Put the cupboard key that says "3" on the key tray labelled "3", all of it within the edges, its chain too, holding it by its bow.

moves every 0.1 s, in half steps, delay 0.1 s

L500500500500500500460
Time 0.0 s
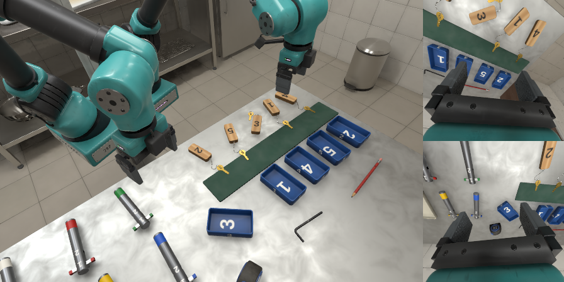C548 R460608335499600500560501580094 L548614407500600500560500580094

R490500495 L492506507500504500460
R478500484 L483518514500512500460
R460500466 L469532525501520502460
R439500452 L452550537501528502460
R429500443 L442560543501532502463
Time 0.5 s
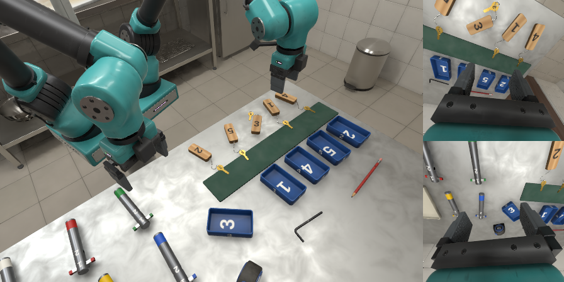C548 R451608328499600500560500580094 L541621412500600501571500571058

R425500441 L437564547503534500500
R437500449 L437570547504534502500
R456498464 L442572546501534502500
R476500479 L451578538501534502500
L458582531503532503500
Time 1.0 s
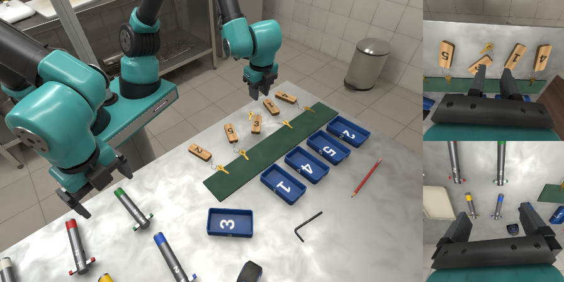C548 R437608317499600501560500580094 L526638423499600502588499547030

L472574522503526503500
L486552512500520500500
L494532505500512500500
L498512501
hold
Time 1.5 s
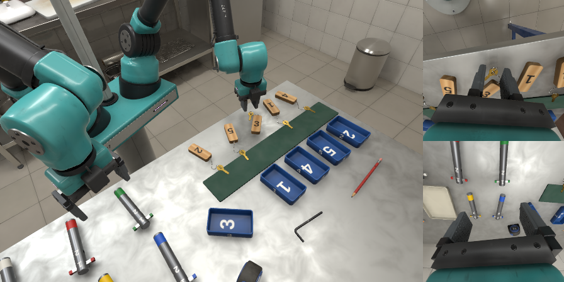C548 R437608316499600500560500580094 L521653427499600504595500530030

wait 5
L502500499
hold
hold
hold
L500502500500502500500
L501506502
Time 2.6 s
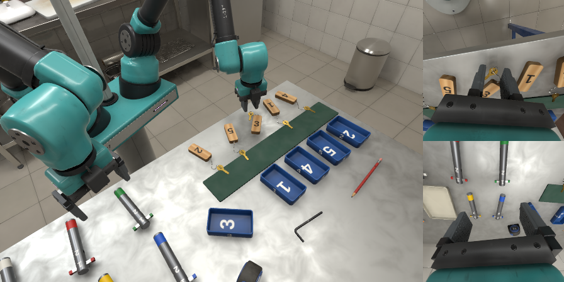C548 R437608316499600500560500580094 L521653427499600504595500530030

L503510500500502500500
L503512500500502500500
L503510500500504500500
L501510502
L500512500
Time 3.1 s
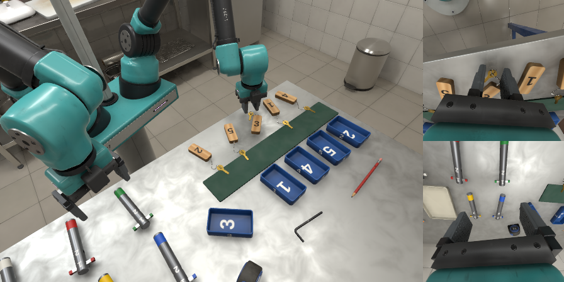C548 R437608316499600500560500580094 L522655427499600504596500527030

L500512500
L500510500
L500510500
L500510500
L500508500
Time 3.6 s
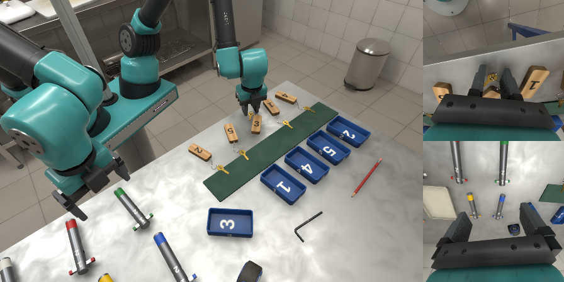C548 R437608316499600500560500580094 L522658427499600504596500527030

L500508500
L500500500
hold
hold
hold
hold
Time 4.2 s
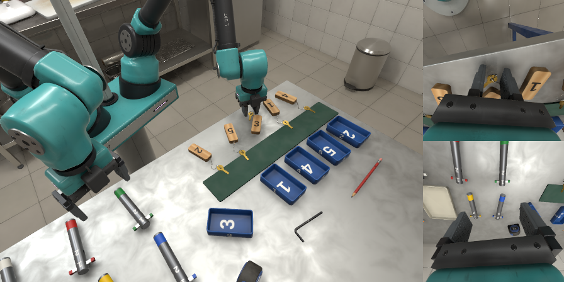C548 R437608316499600500560500580094 L522659427499600504596500527030

hold
L500500500500500500494
L501500502
L501500502502500499494
hold
L500500500500500500494
hold
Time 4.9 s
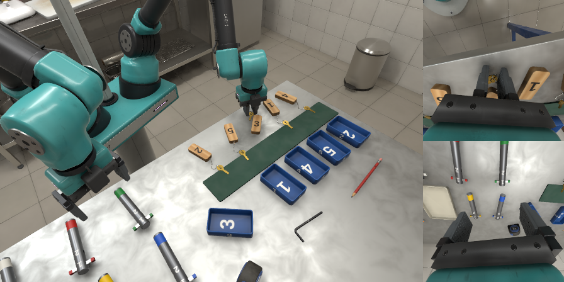C548 R437608316499600500560500580094 L522659427499600505596499527020

L500502500500500500494
hold
L500498500
L500480500
L502458499
L509448495500496500500
